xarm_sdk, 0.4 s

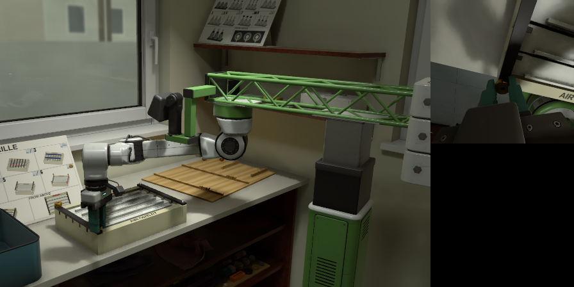R 506 493 93, 0 0 -100, 25 -97 0, 24. Base. Camera -445 1355 678, 51 -82 -25, -84 -54 3
arm.set_servo_cartesian([505.9, 492.9, 93.4, -179.8, 0.2, 14.5])
arm.set_gripper_position(214)
base.move(0.0, 0.0, 0.0)

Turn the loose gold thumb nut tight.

arm.set_servo_cartesian([506.5, 493.7, 93.3, -179.7, -0.1, -3.5])
arm.set_gripper_position(128)
base.move(0.2, 0.0, 0.0)
